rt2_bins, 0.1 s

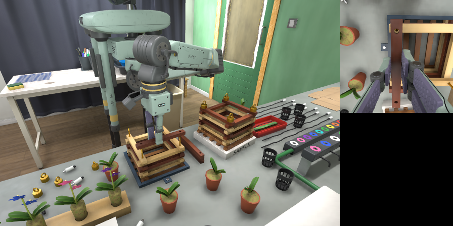R 669 -117 153, 0 1 -100, -100 0 0, 15. Base. Camera 1097 -297 471, -79 41 -46, 47 88 -1

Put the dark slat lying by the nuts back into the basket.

0 128 128 127 128 128 128 235 128 128 128
